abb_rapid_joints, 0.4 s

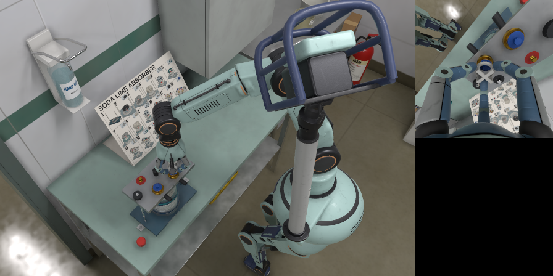R joints -47 13 97 -8 64 34, 318 336 259, 0 0 -100, 96 28 0, 34, tips 0 -24 146, 23 14 146, -22 13 146. Torso joints 247. Base. Camera -167 767 1283, 37 -47 -80, -78 -62 0
MoveAbsJ [-47.3,13.1,97.2,-7.5,64.0,34.1], vmax, fine, tool0;
g_MoveTo 34.4;
Set_thumb [0.0,-23.5,146.2];
Set_index [23.2,13.6,146.4];
Set_middle [-21.7,12.7,145.8];
Set_torso [247.4];
Set_base [0.0,0.0,0.0];

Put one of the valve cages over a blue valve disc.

MoveAbsJ [-47.1,13.1,97.8,-7.9,62.8,32.3], vmax, fine, tool0;
g_MoveTo 19.5;
Set_thumb [0.0,-21.1,145.3];
Set_index [19.6,11.0,144.7];
Set_middle [-18.2,10.2,144.9];
Set_base [0.0,-0.1,0.0];
